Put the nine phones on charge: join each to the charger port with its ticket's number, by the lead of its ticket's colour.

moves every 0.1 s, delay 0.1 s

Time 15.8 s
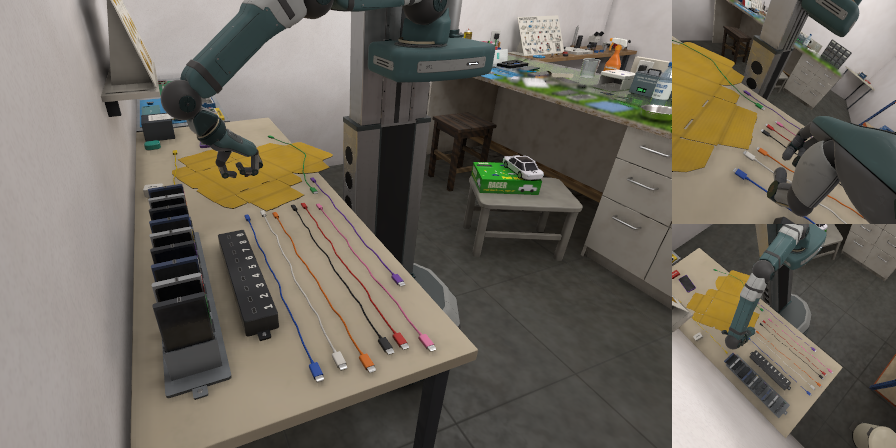C531 R443609474488598515593506536006t517532607i518562608m506543574e487511498

R500517500e500517500
R500517500e500517500
R500516500e501516500
R500518500e501517501
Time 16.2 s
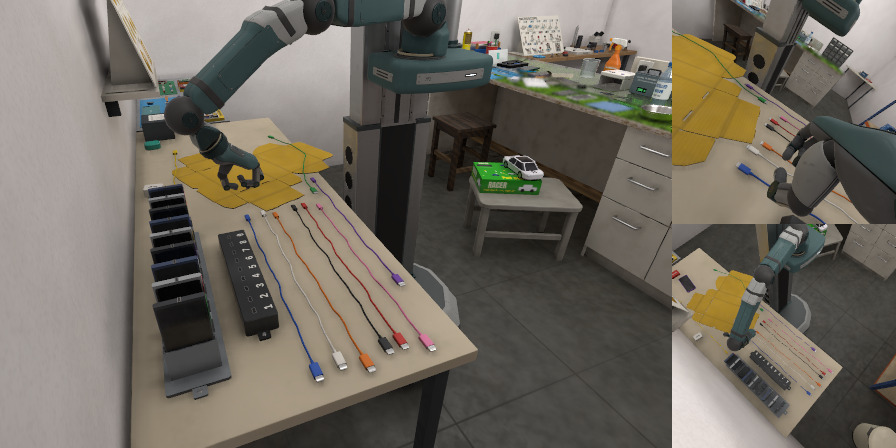C531 R443616474488598515593507536006t517532606i518562608m506543574e487519498

R501519500e500519500
R501519500e500520500
R500518500e500519500
R500515500e500516500
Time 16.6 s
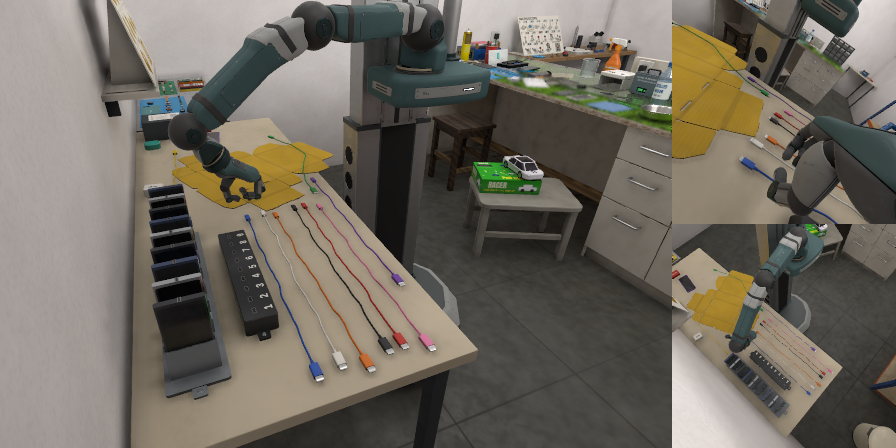C531 R443624474488598515593506536006t517532607i518562608m506543574e487527498

R500511500e500511500
R500506500e500507500
R500503500
hold
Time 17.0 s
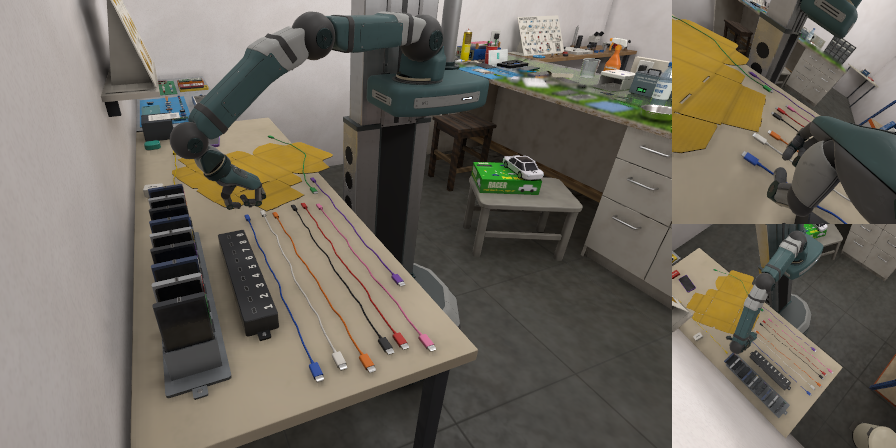C531 R443628474487598515593507536006t517532607i518562608m506543574e487532498

hold
hold
hold
R501509506500501500500
R502518512500502500500
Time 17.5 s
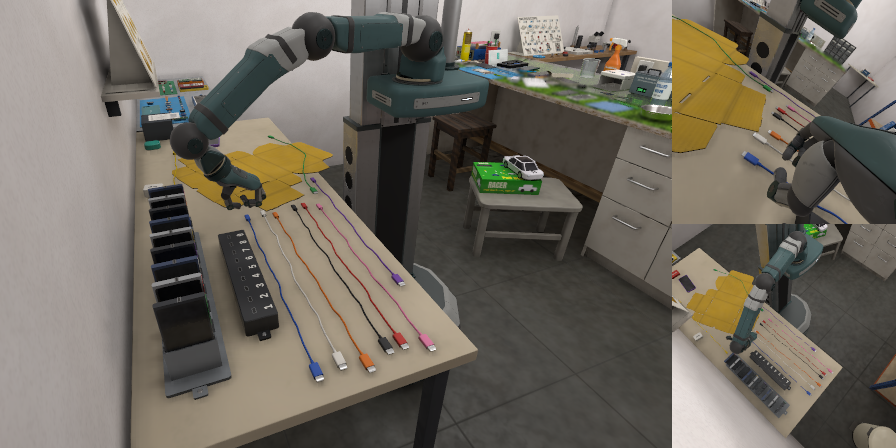C531 R443630475487598515593507535006t517532607i518562608m506543574e487533498

R502523514500502500500
R501523511500502500500
R501520506
R500515502
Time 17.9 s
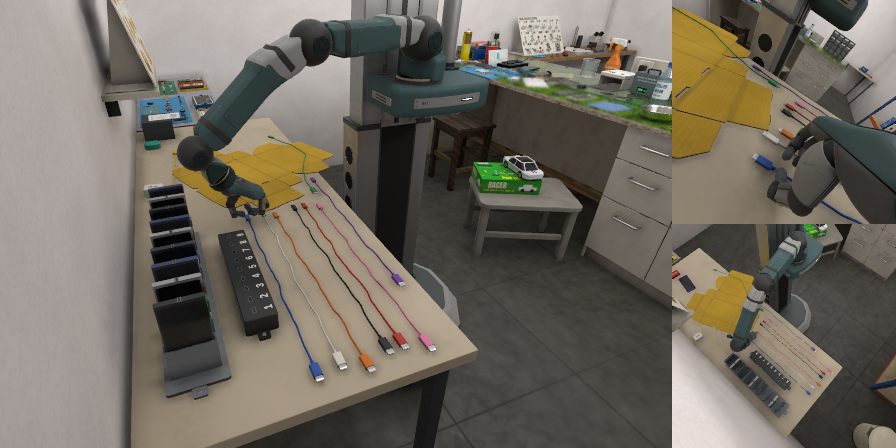C531 R444639479488598515594506533006t517532607i518562608m506543574e485537500

R500511500
R500507500
hold
hold
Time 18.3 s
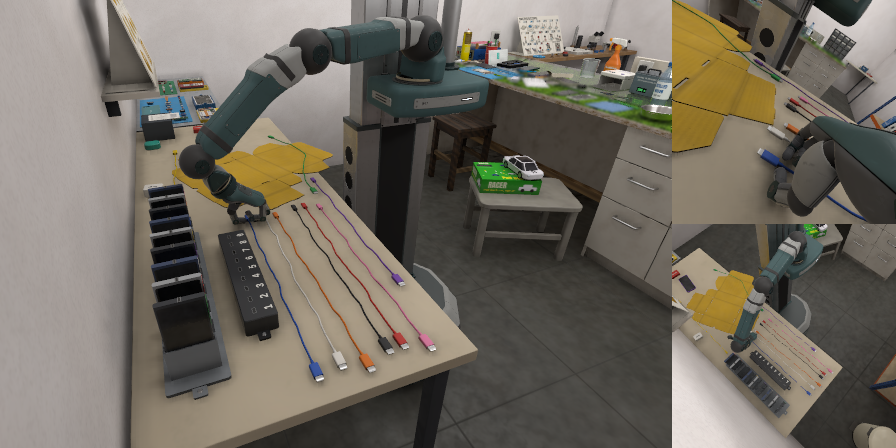C531 R444642479488598515594506533006t517532607i518562607m506543574e485541500

Rt500505500i500496501
hold
Ri500495501
Ri501495500
Rt500501500i501495500
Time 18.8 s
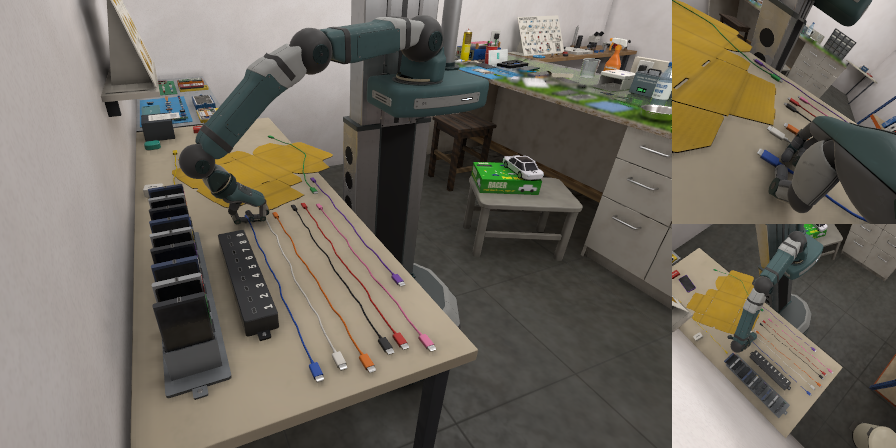C531 R444642480488598515594506533000t517536607i518558608m506543574e485540500

Rt500501500i501495500
Rt500497500i500499500
Rt501503497i501495497m500500499
Rt500502498i500497498m500500498
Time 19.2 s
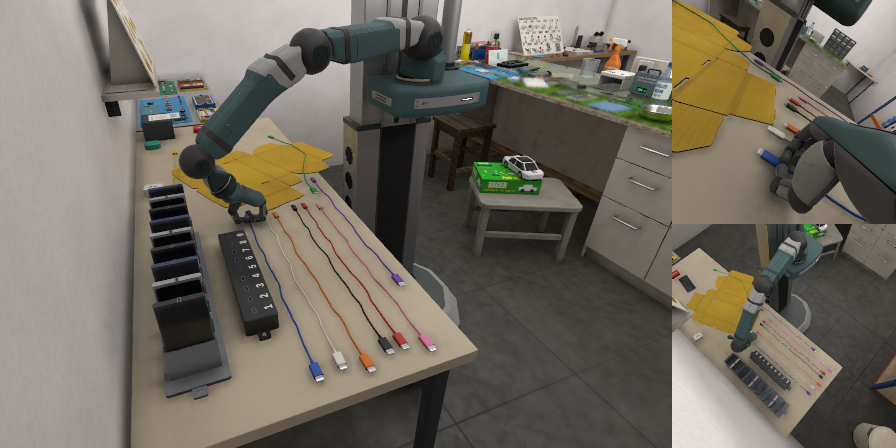C531 R444642480488598515594506533000t517536607i519554608m506543574e485540500

Rt500504498i500497498m500500497
R500499500i500497499
Rm500500498
Rt501504499i501496498m500500498
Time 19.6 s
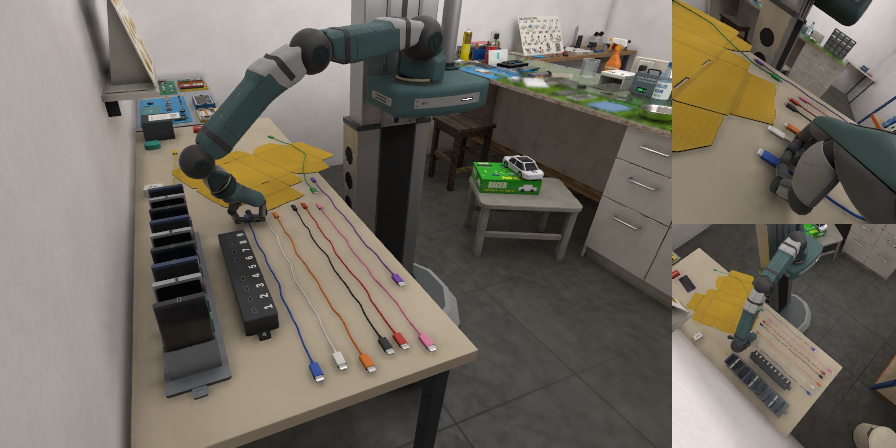C531 R444642479488598515594506533000t517537605i519553607m506543572e485540500

Rt501505498i501495497m500500498
Rt501506498i501494497m500500498
Rt501507497i501493496m500501498
R500499500m500501498
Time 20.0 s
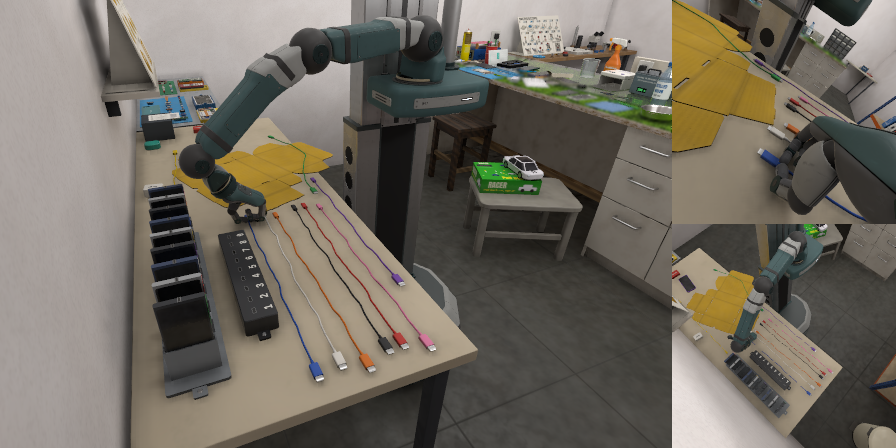C531 R444642479488598515594506533000t518537606i519552608m506543569e485540500

R500498500t501508496i502492495
R500497500
R501495500t501509495i502491494m500500498
R501490500
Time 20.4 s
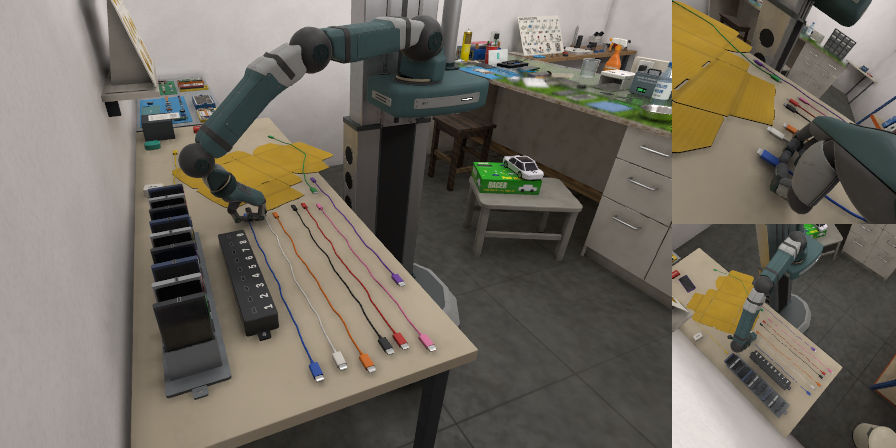C531 R444641479488598515594506533000t518538606i521552608m506544568e485539500

R500486499500501501500t501511495i500490494
R500482496499503506500
R503480492497505512500t501512494i502489493m500500499
R504475489494507518500t501512493i501488492
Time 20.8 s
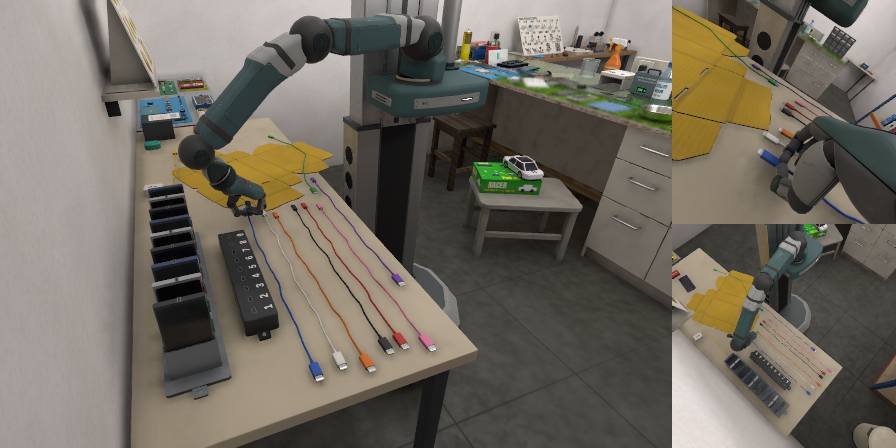C531 R443636479485598515595510531000t518538606i520552609m506544566e486532500

R505471487492509520500t501513492i501487491m500500498
R504470485491510521500i502486490m500500499
R504471483490511520500t502514492
R504473481488511520500m500500499
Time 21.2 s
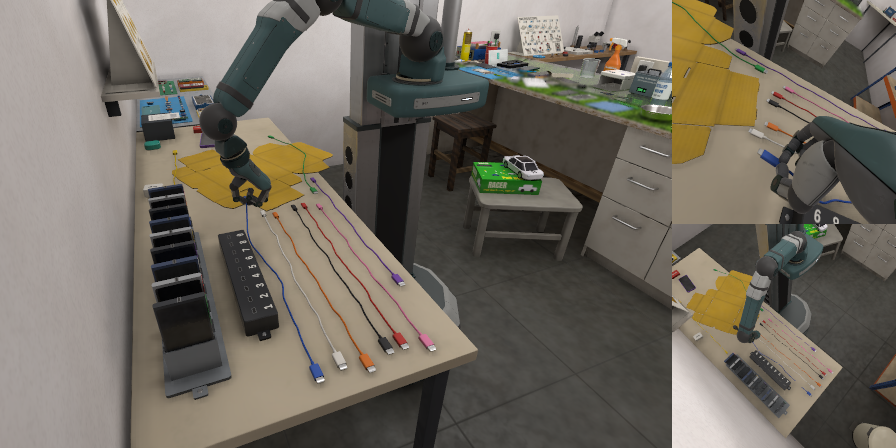C531 R445623471455589507589544514000t517538606i519553609m506544564e496502501

R504475478487511519500
R504476475485510518500t502514491
R504478471484510517500m500501499
R505480469482510515500
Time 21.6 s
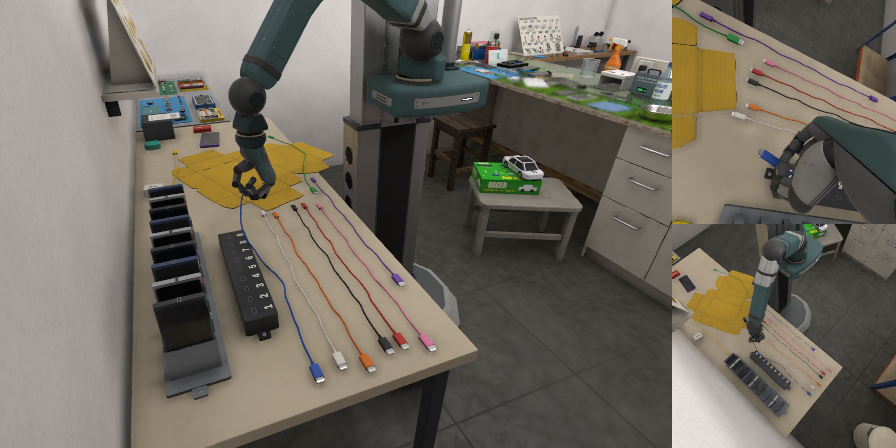C531 R446611461433574498574567488000t517538606i519553609m506544564e506488502

R505482466481509514500t502516490i503484488
R505483464480508513500
R505484463479508512500t503518488i504482486
R505484462478507511500t503519488
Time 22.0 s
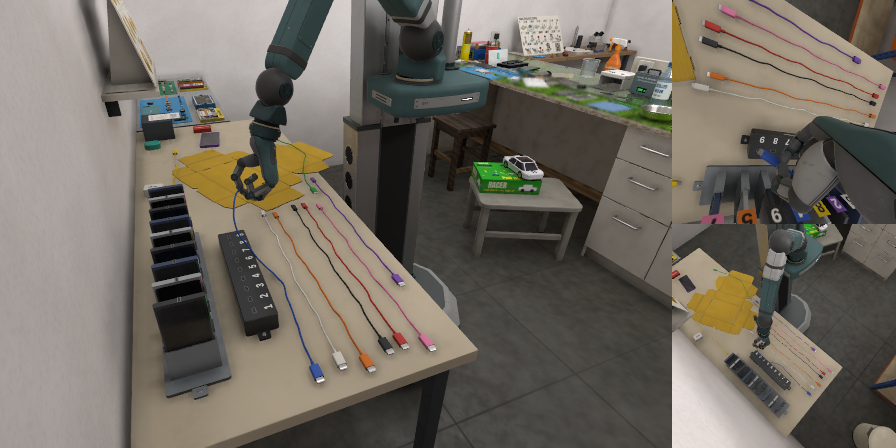C531 R447603446419557490556572459000t517539606i519553609m506545563e513483501

R506485462477507510500t503519487i504481485m500499501
R505485462476506508500
R505485463475506507500t503520487m500499502
R505485463475505506500t504520486i505480484
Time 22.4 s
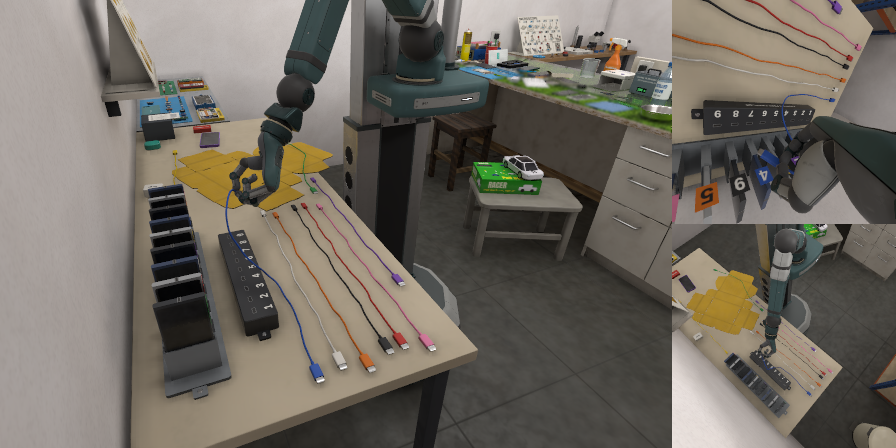C531 R448597432412544483543561434000t517539606i519553609m506545564e515483499

R505486463475504505500t504521486
R504486464475503504500t504521485i505479483
R504486465475502503500
R505486466476501503500t503522484i505478482
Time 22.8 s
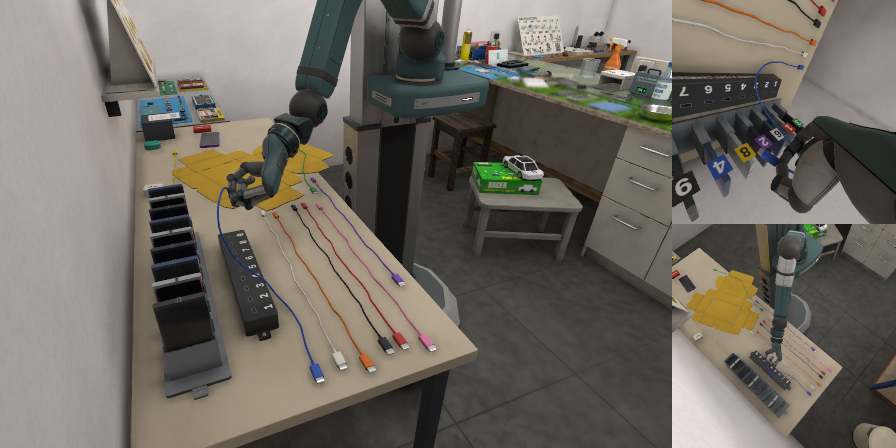C531 R450590417408530475535534413000t518539606i519553609m506544565e516487493

R504487469478500502500
R503490476482500501500t504523483i506478481
R503493483487499501500
R503496491493499501500t505524482i506477480
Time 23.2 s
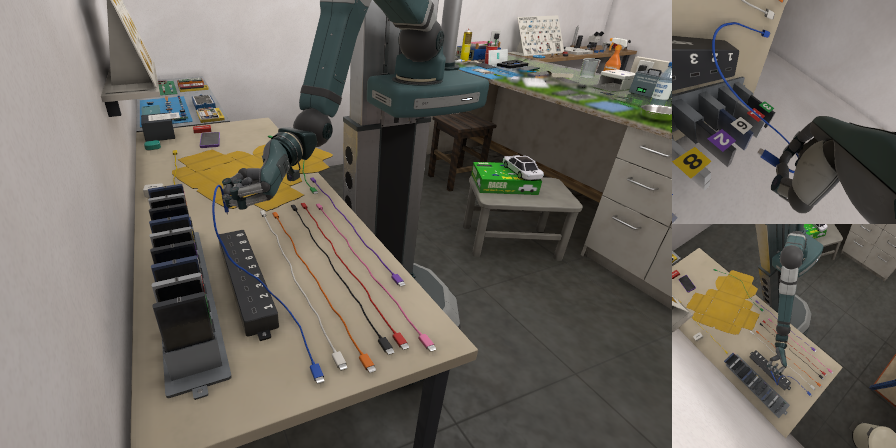C531 R451584404407519469533506406000t517539606i519552609m506544565e516494488

hold
R500500499t504525481i506476479m500500499
R500500500500500500500
Rt505526480i507475478
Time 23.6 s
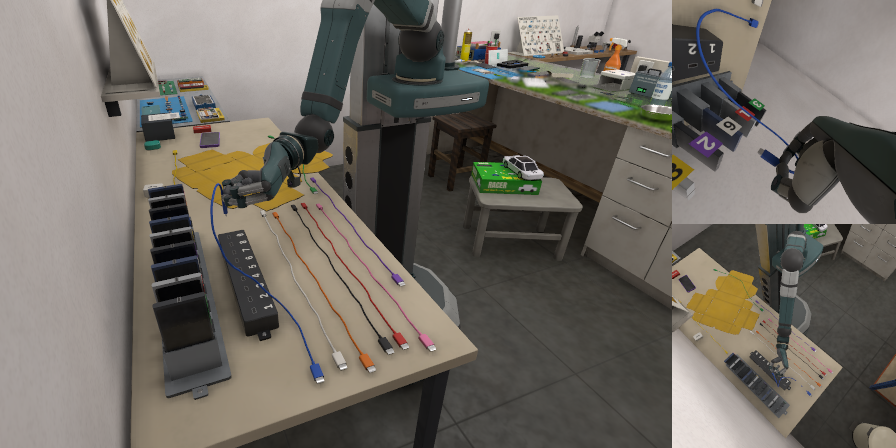C531 R451583401407517467533500406000t517539606i519552609m506544564e516496486

hold
R500500500t506527479i507475476m500501499
hold
Rt505528477i507474474
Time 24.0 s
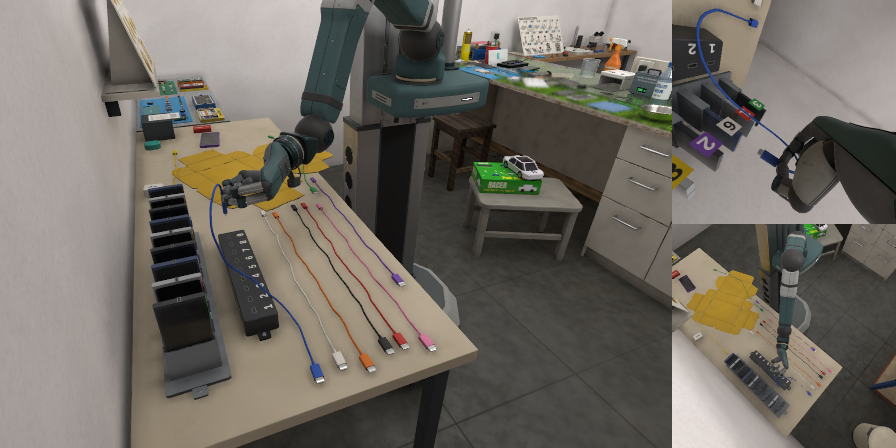C531 R452583401407517467533500406000t517539607i519552609m507545563e516496486

hold
hold
hold
hold
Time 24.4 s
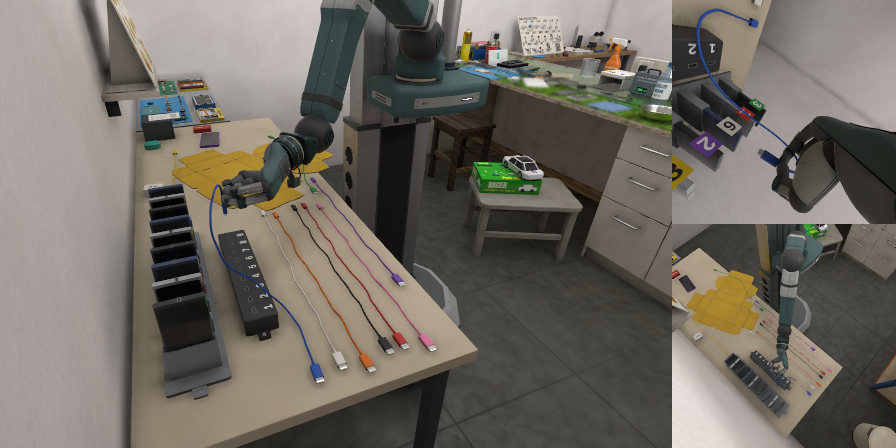C531 R452583401407517467533500406000t517539607i519553609m507545563e516496486

hold
hold
hold
hold
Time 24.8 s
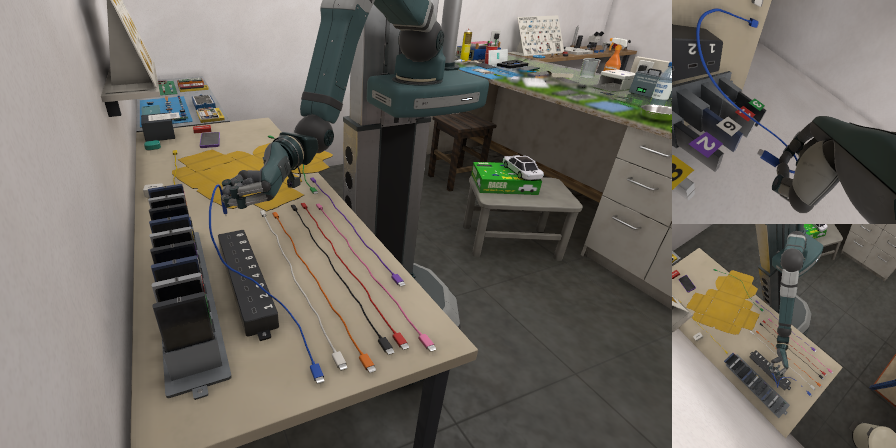C531 R452583401407517467533500406000t516539607i519553609m507545563e516496486

hold
hold
Ri507473473
R499500500 B498500500
B490500499
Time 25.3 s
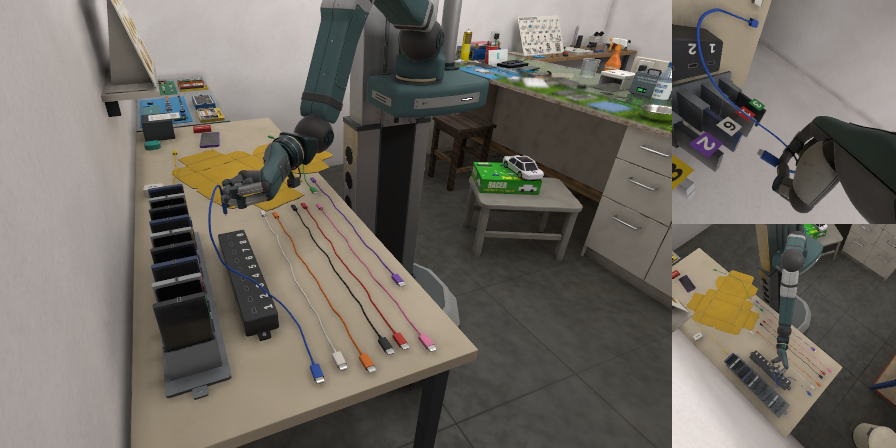C531 R452583401407517467533500406000t516539607i519553609m507545563e516496487

R500500501 B477500496
B463500493
B452500490
Rt506525481i506475478m500500499 B444501488
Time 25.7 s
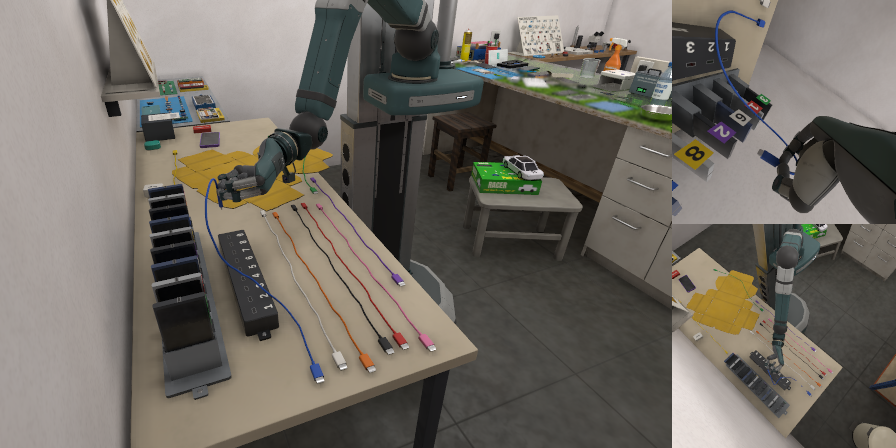C531 R447583411407517468532500405000t516539607i519553609m507545563e512496495

Rt505522484i505478481m500501497 B440501487
Rt504518488i504481485 B441501489
Rt503515491i503484488 B445501490
Rm500500501 B453500491
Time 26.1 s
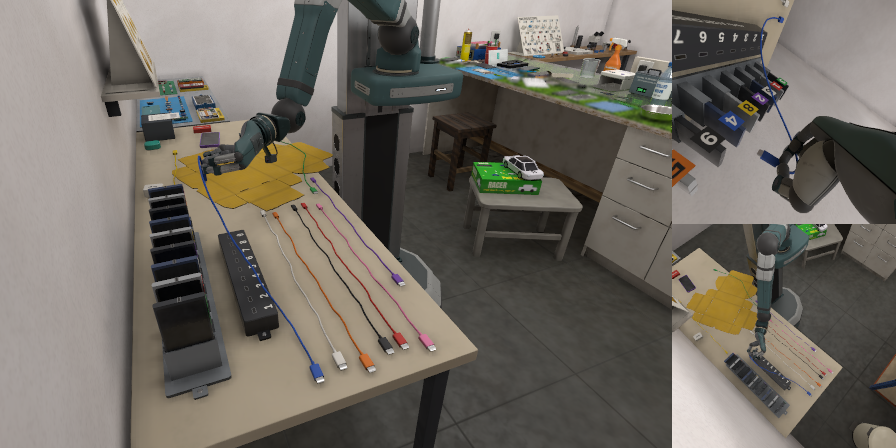C531 R430583442406517472529500404000t516539607i519552610m507546560e498496526

B463500494
B477500495
hold
hold
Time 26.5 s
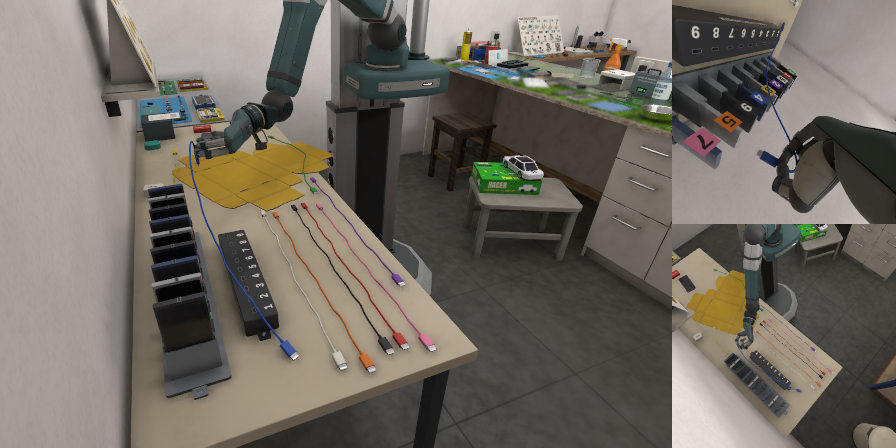C531 R423582457405517473527500404000t516539607i519552610m507546562e494496537

hold
hold
hold
hold
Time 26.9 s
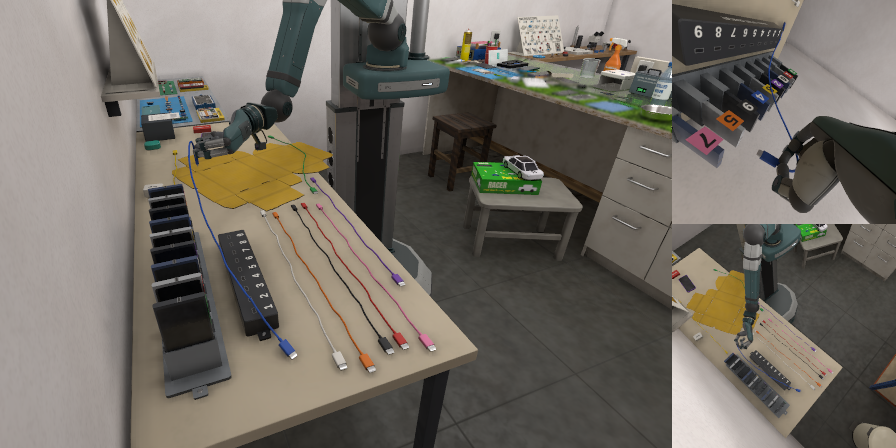C531 R423583456405517473527500404000t516539607i519552610m506546562e494496536

hold
hold
hold
hold
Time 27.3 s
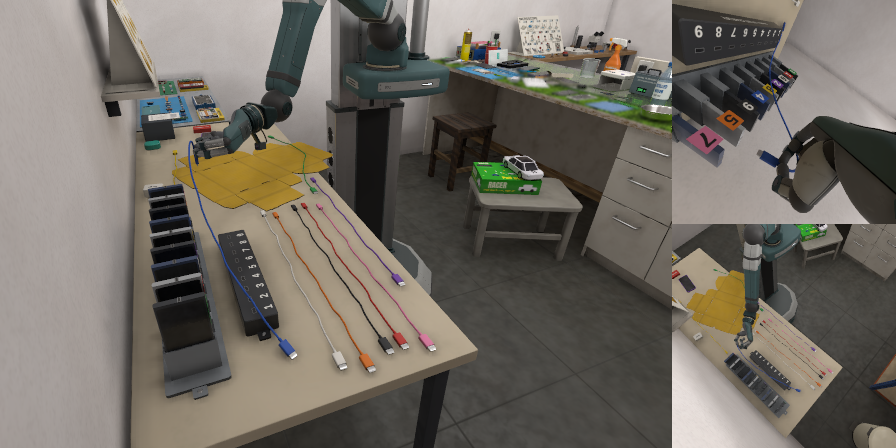C531 R423583456405517473527500404000t516539607i519552610m506546562e494496536

R506500488499498499500
R512500475499496499500
R517501465498495498500
R519501458498494498500
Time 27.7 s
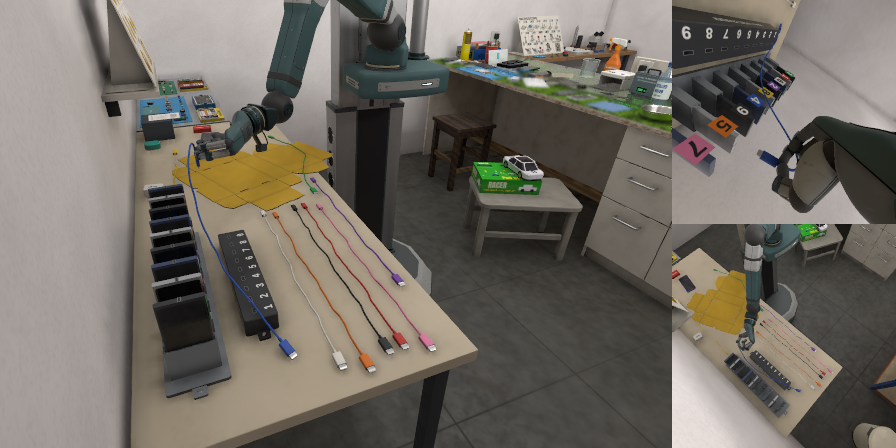C531 R427583449406518470530499405000t516539607i519552610m506546562e496498533

R516502454498494498500
R508504452498495498500t504517489i504483486m500499501
R493507457499498498500t504519487i504481484
R479509464t505522484i505478481
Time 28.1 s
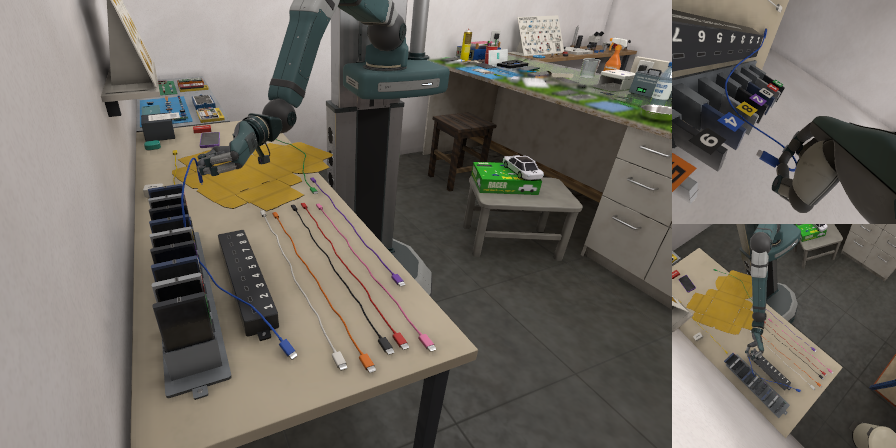C531 R431584430409519463537495407000t516539607i519552610m507545562e497509526

R475511473500501500500t505524482i506476479
R478513480t506527479i507475476
R484511486500501500500t506529476i507473473
R489508492
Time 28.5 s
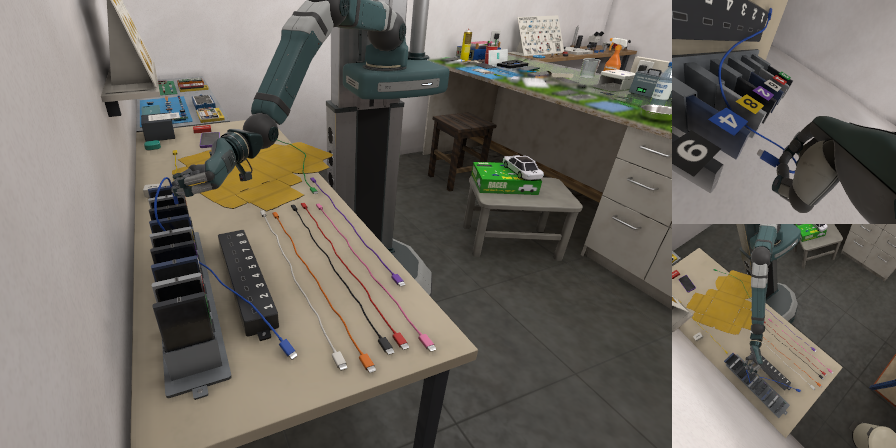C531 R422589419409520464535495407000t516539607i519552610m507545562e495520524

R495504496
Rt507528476
Rt506527477i507473474
Rt505524481i506476478m500501499
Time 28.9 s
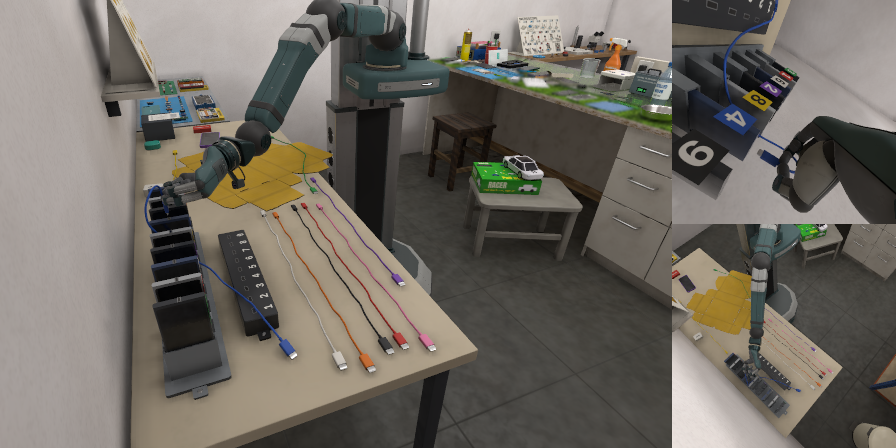C531 R419591417409520465535495406000t516540607i519553610m507545563e494526523

Rt505521485i505479482m500501498
R500502501t504517488i504482485
R499504502t504515490i504484488
R499505502m500500501
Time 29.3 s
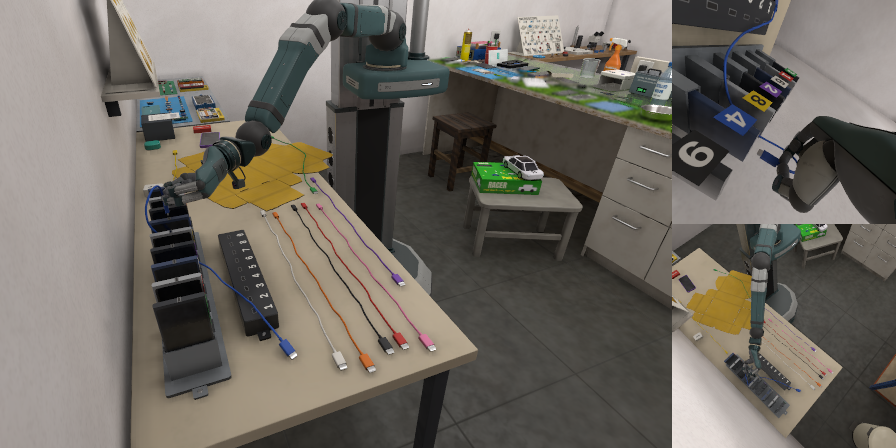C531 R419591417409520465535495406000t516539607i519553610m507546561e494526523

R500504501
R500504500
R500504500
R500504500
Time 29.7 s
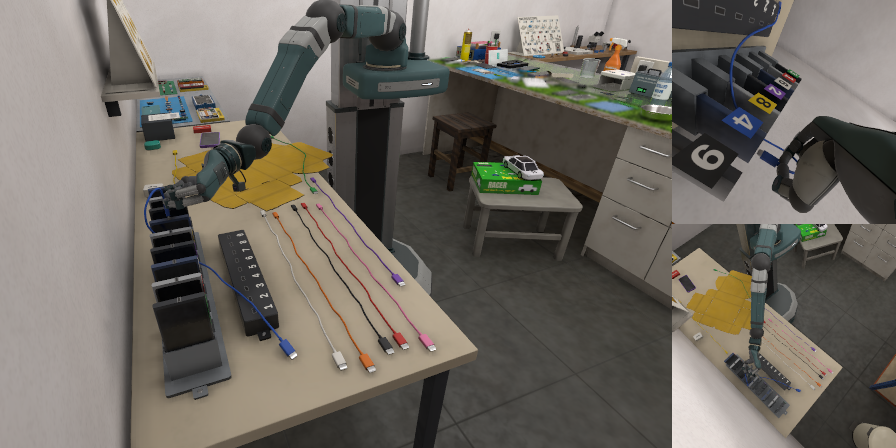C531 R419593418408520465535495406000t516539607i519552610m507546562e493527523

R500505501500500500500t504517489i504483487m500499501
R500508501t505519487i505481484
R500512501t505522484i506478481
R501515502t506524481i506476478
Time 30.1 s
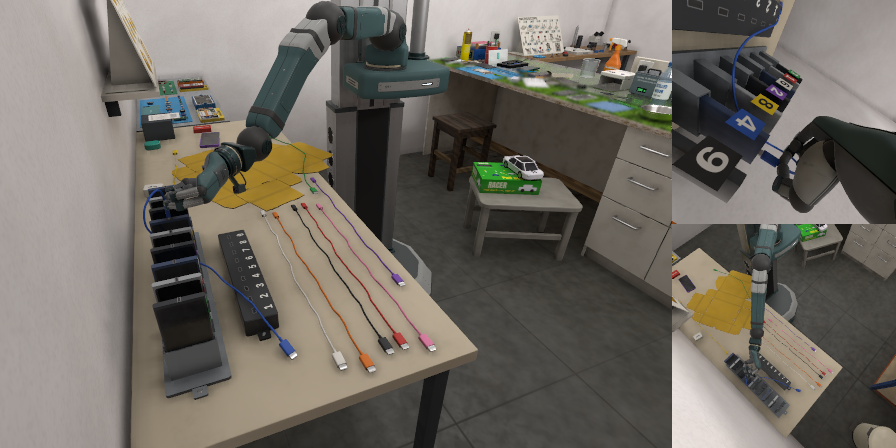C531 R419594418408519465535494406000t516539607i519553610m507545562e493529523

R501516502t507526479i507474476
R500513501t507528476i507473472
hold
R501513501
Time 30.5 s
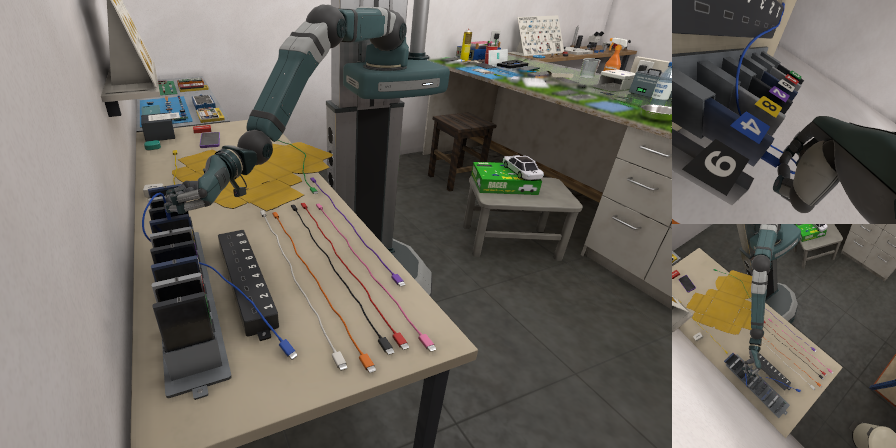C531 R419595418408519465535493406000t515540607i519553610m507545563e493530523

hold
hold
R500506501501500500500
R500501500500500500500t508527477i507472474
R500500500t506521484i505479481m500499503
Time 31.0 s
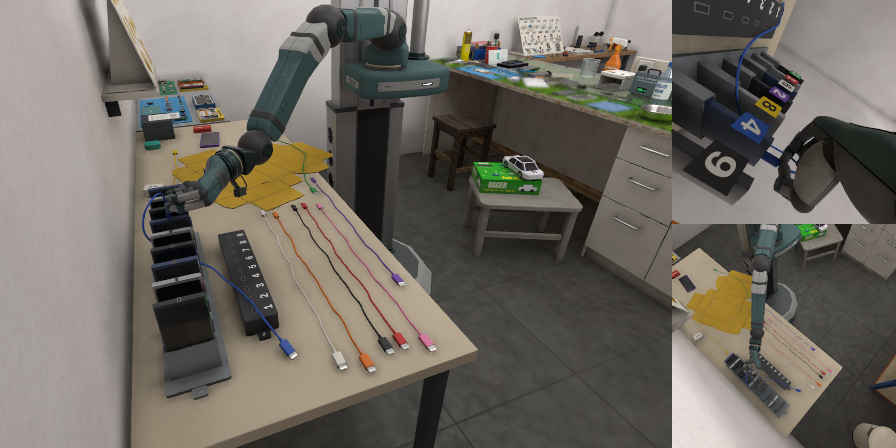C531 R419595418408519465534493406000t515540607i519553610m507545563e493530523

R500500500t504506495i502495493m500499506
Rt503493501i499508498m500498508
Rt502491501i498510498m500499508
Rt502489502i498510499m500500506
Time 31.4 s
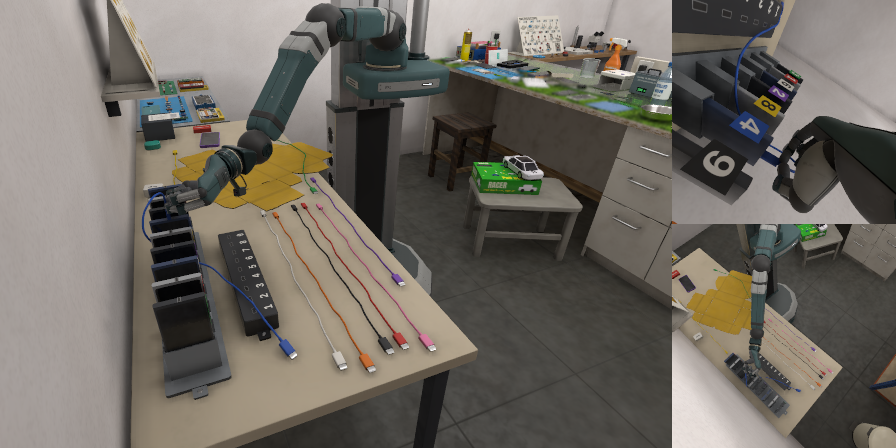C531 R419595418408519465534493406000t517540606i520555608m507543568e493529523

Rt501493500i499505500
Ri500500501
Rt500501499
R502500501
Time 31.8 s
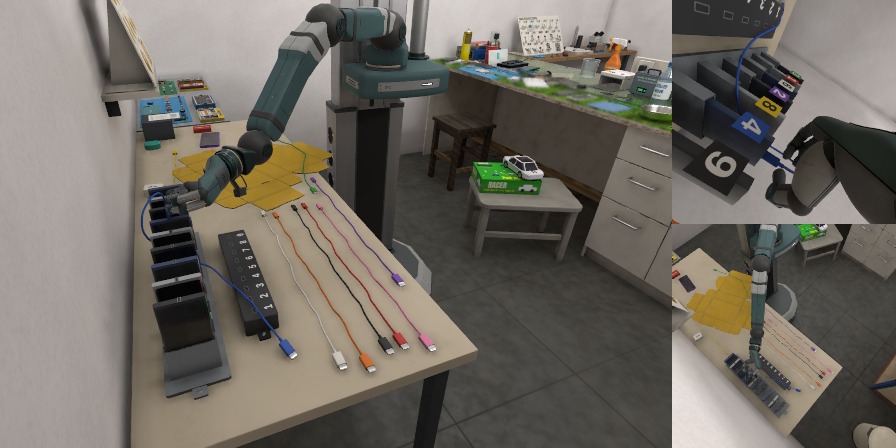C531 R419596418408519465535493406009t518530607i518563607m507543574e493529523

R507499504
R517494511500499499500
R527489518499499497500
R538490522498498490500
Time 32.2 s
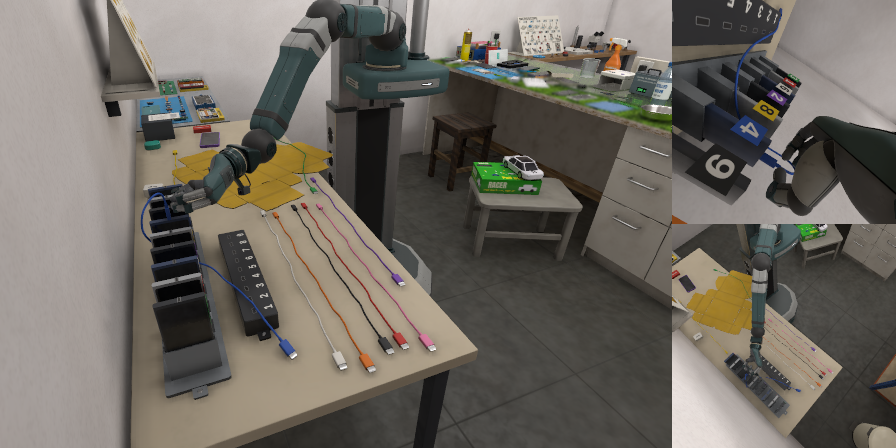C531 R423595420409519464535493407007t518531606i518562608m507543574e494525523

R546495522498499482500
R547502518497500475500
R544508514497502471500
R541511511498503469500
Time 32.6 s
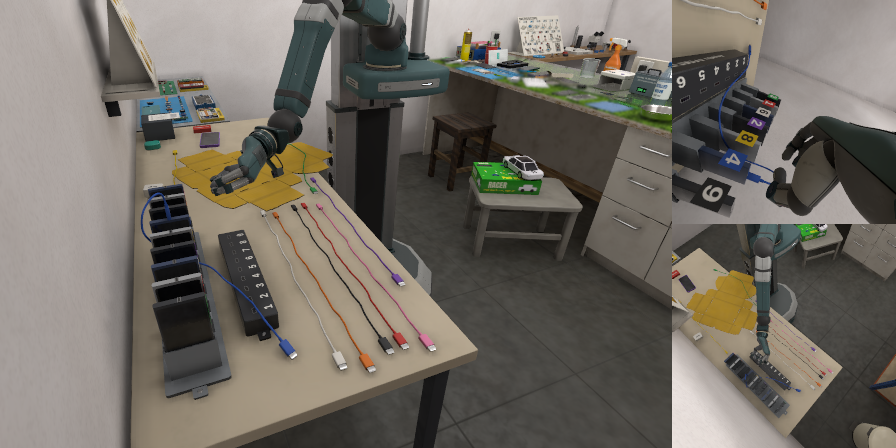C531 R444594430418543462532479408007t518531606i518562608m507543574e502504526

R540512509498505469500
R537512507498506470500
R533513506499508471500
R528513504500509471500
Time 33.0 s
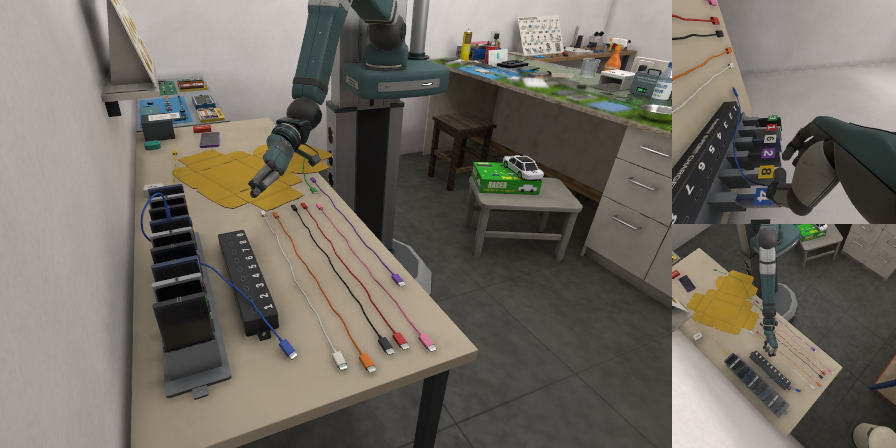C531 R461600434442574466512467407007t518531606i518562608m507543574e507498527

R522512501500511472500
R517512499501513473500
R513513498501514473500
R508513496501516474500
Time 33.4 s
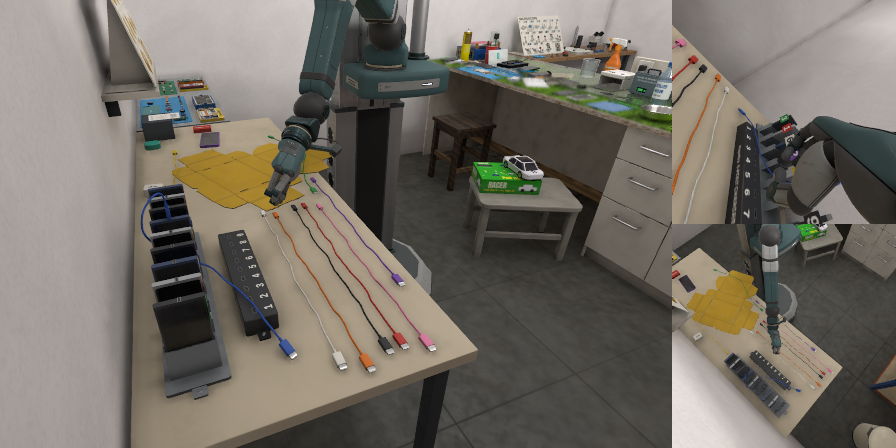C531 R470606435472593474482469407007t518531606i518562608m507543574e509497527

R504513495502517475500
R500514494502518476500
R498514493502519477500
R497513493502519479500
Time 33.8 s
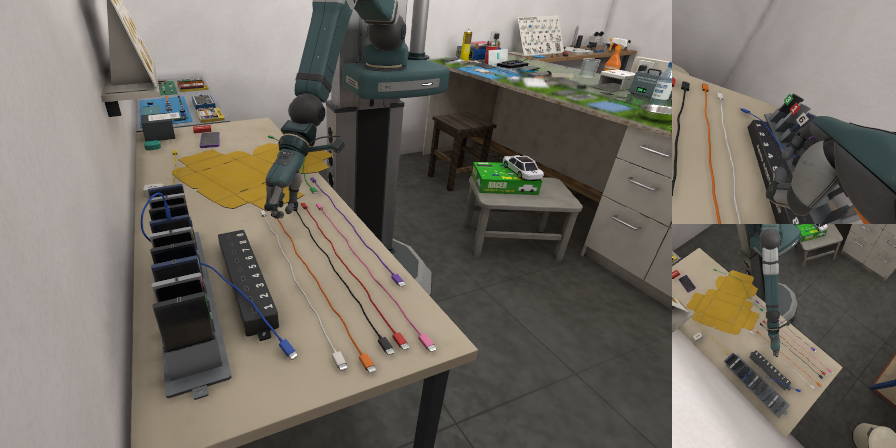C531 R473613433502598481449484415007t518531606i518562608m507543574e507502524

R498512494502518481500
R498510496502515485500
R498507497501511490500
R499503498500506495500
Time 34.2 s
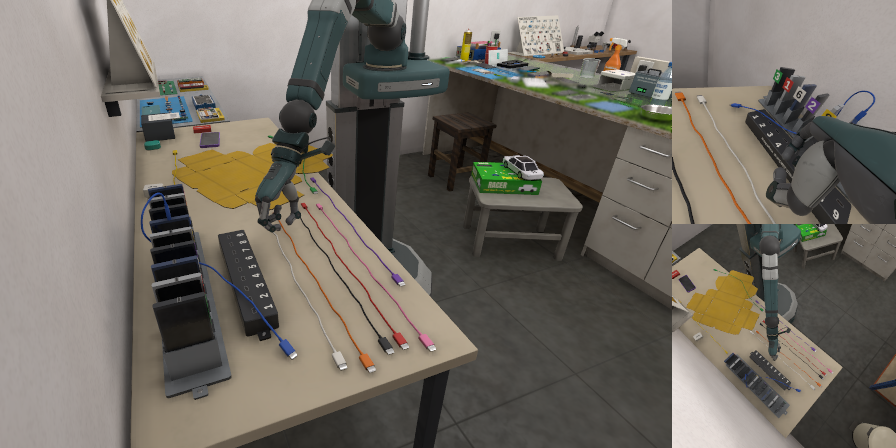C531 R473617431522596481428503430007t518531606i518562608m507543574e506508522

hold
hold
hold
B504500500
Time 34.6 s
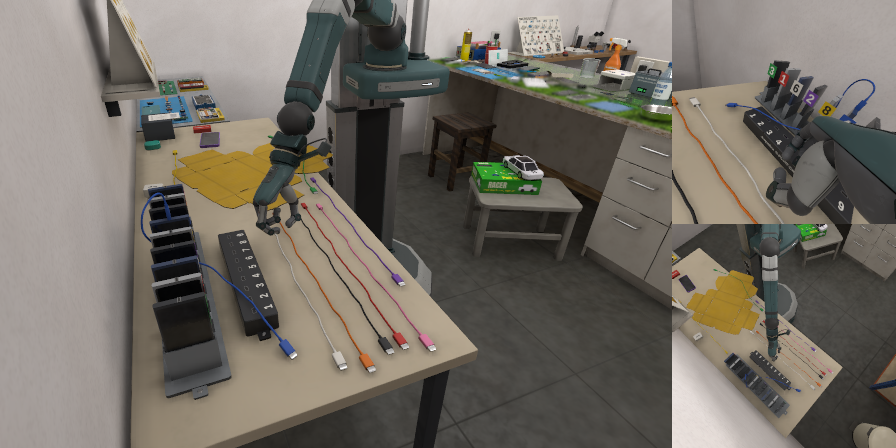C531 R473618431524595480426505433007t518531606i518562608m507543574e506508522

B514500501
B529500503
B543500506
B553500508
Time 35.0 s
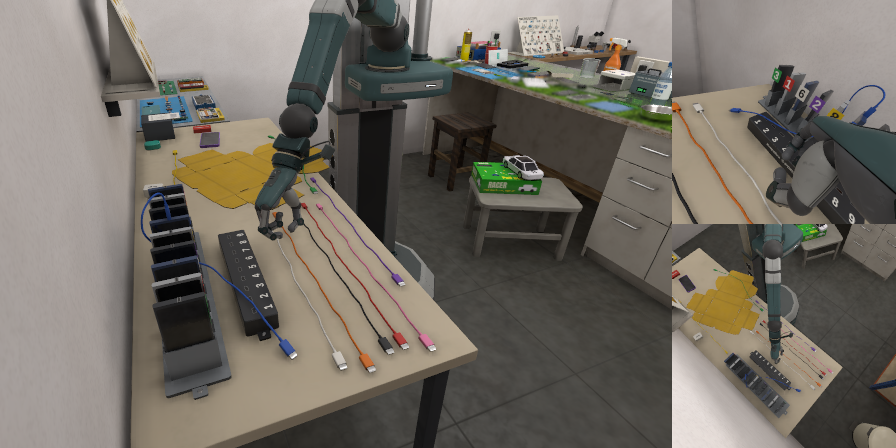C531 R477618420524595480427505432007t518531606i518562608m507543574e510508512

B558501508
B558501507
B554500505
R499500501 B546500504
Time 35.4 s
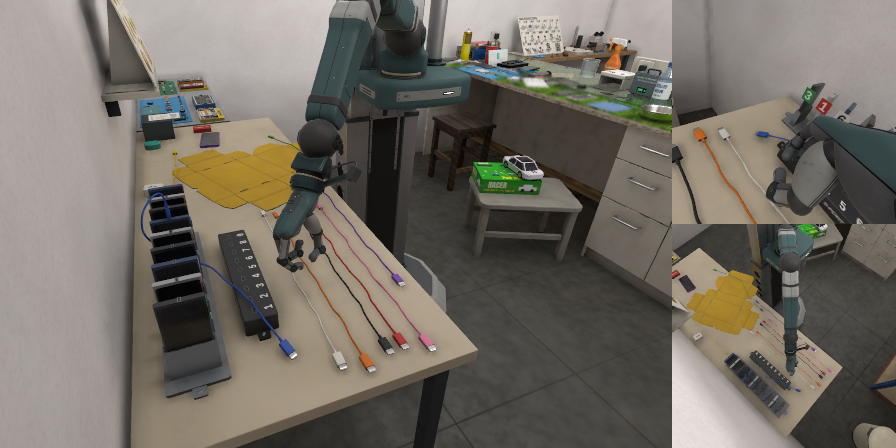C531 R488618398525595481428505431007t518531606i518562608m507543574e517508493

B534500504
B519500503
hold
hold
